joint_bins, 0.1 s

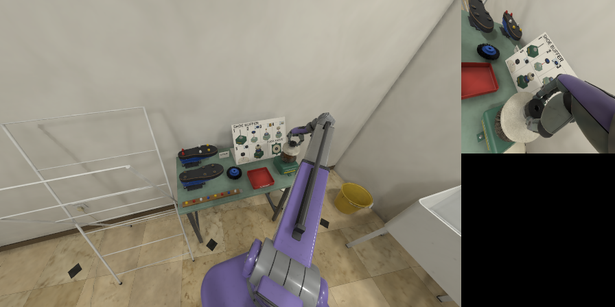R joints 49 94 242 37 -87 -80, 608 -475 243, 0 0 -100, 85 52 0, 35, tips 16 20 122, 24 70 123, 6 71 123, -8 29 64, -17 31 56. Torso joints 697. Base. Camera 33 143 881, 67 -23 -70, -33 -95 0

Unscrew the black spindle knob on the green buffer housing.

128 128 128 128 128 128 59 130 123 129 128 131 129 128 129 129 129 127 129 128 128 128 128 128 128 128
